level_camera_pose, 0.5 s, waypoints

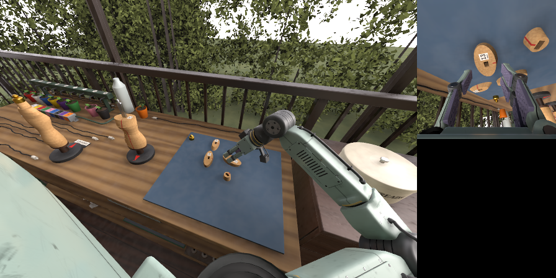R 107 451 423, -39 86 33, -75 -9 -65, 54. Base. Camera 507, 0 66 75, 100 0 0
R527613356461586533425491435054 B500500500

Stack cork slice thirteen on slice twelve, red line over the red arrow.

R527618356461586533425491435054
